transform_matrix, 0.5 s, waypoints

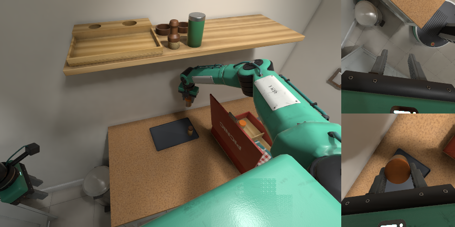R 755 -433 224, 14 -16 -98, -77 -64 0, 47. L 446 289 368, 4 -11 -99, -94 -35 1, 44. Base. Head -24 48. Camera 129 -31 916, 61 -27 -75, -41 -91 0
right matrix: 0.625 -0.769 0.135 0.755 -0.753 -0.639 -0.156 -0.433 0.206 -0.004 -0.978 0.224; gripper: 0.047
left matrix: 0.346 -0.937 0.037 0.446 -0.930 -0.348 -0.114 0.289 0.119 0.005 -0.993 0.368; gripper: 0.044
base: 0.000 0.000 0.000
head: -0.418 0.839

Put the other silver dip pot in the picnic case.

right matrix: 0.745 -0.647 0.162 0.747 -0.633 -0.762 -0.136 -0.576 0.211 -0.001 -0.977 0.217; gripper: 0.037
left matrix: 0.346 -0.937 0.037 0.445 -0.931 -0.348 -0.113 0.288 0.118 0.005 -0.993 0.368
head: -0.417 0.841
